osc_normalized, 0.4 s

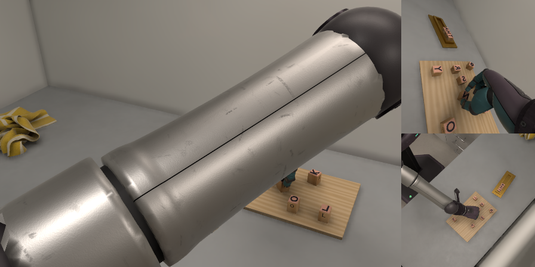R 707 -38 44, 0 0 -100, 75 66 0, 11, tips 15 28 124, 15 64 125, 6 43 74, -10 40 66, -22 39 59. Base. Camera -42 -206 589, 78 38 -50, 43 -90 -2

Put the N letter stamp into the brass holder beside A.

[-0.003, -0.002, -0.007, 0.000, 0.000, 0.000, 1.00, 0.007, 0.029, -0.005, 0.007, -0.027, -0.008, 0.001, 0.005, -0.014, 0.001, 0.007, -0.011, 0.005, 0.000, -0.007, 0.000, 0.000, 0.000]
